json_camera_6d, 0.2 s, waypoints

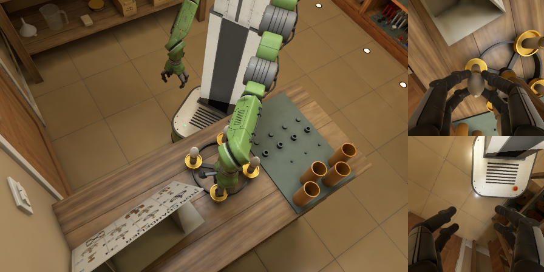R -150 -284 1653, -9 47 88, 92 38 -12, 70, tips 18 -43 147, 18 43 147, -18 43 147, -18 -43 147. L 62 169 1107, -8 47 88, -15 -87 46, 16, tips 18 16 147, 18 -16 147, -18 -14 147, -18 15 147. Base. Camera 2029, 8 -47 -88
{"right": {"position": [-0.150, -0.284, 1.653], "rotation": [0.389, -0.794, 0.468, 0.917, 0.382, -0.116], "gripper": 0.070, "thumb": [0.018, -0.043, 0.147], "index": [0.018, 0.043, 0.147], "middle": [-0.018, 0.043, 0.147], "ring": [-0.018, -0.043, 0.147]}, "left": {"position": [0.062, 0.169, 1.107], "rotation": [-0.985, 0.095, -0.144, -0.151, -0.875, 0.460], "gripper": 0.016, "thumb": [0.018, 0.016, 0.147], "index": [0.018, -0.016, 0.147], "middle": [-0.018, -0.014, 0.147], "ring": [-0.018, 0.015, 0.147]}, "base": [0.000, 0.000, 0.000]}

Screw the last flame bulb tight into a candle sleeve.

{"right": {"position": [-0.150, -0.285, 1.653], "rotation": [0.389, -0.794, 0.467, 0.917, 0.382, -0.115], "gripper": 0.070, "thumb": [0.018, -0.043, 0.147], "index": [0.018, 0.043, 0.147], "middle": [-0.018, 0.043, 0.147], "ring": [-0.018, -0.043, 0.147]}, "left": {"position": [0.063, 0.169, 1.107], "rotation": [-0.996, 0.003, -0.095, -0.048, -0.880, 0.472], "gripper": 0.002, "thumb": [0.018, 0.013, 0.146], "index": [0.018, -0.011, 0.145], "middle": [-0.018, -0.010, 0.145], "ring": [-0.018, 0.013, 0.146]}, "base": [0.000, 0.000, 0.000]}
